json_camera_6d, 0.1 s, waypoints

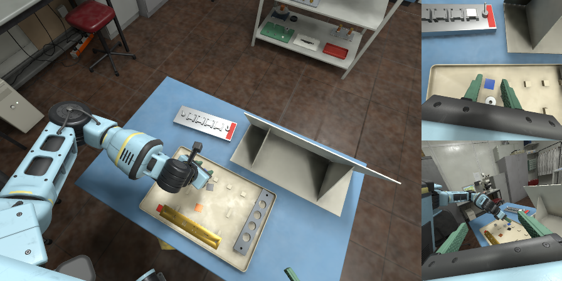R 103 285 409, -52 -72 46, 85 -44 29, 110. L -21 99 780, 37 3 93, 74 60 -31, 41. Base. Camera 783, 1 -47 -88
{"right": {"position": [0.103, 0.285, 0.409], "rotation": [0.008, -0.541, -0.841, 0.852, -0.437, 0.289], "gripper": 0.110}, "left": {"position": [-0.021, 0.099, 0.780], "rotation": [0.564, -0.802, -0.199, 0.738, 0.597, -0.313], "gripper": 0.041}, "base": [0.000, 0.000, 0.000]}

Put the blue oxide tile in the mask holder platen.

{"right": {"position": [0.103, 0.285, 0.409], "rotation": [0.008, -0.540, -0.841, 0.852, -0.437, 0.288], "gripper": 0.110}, "left": {"position": [-0.022, 0.107, 0.797], "rotation": [0.567, -0.799, -0.200, 0.735, 0.601, -0.314], "gripper": 0.042}, "base": [0.000, 0.000, 0.000]}
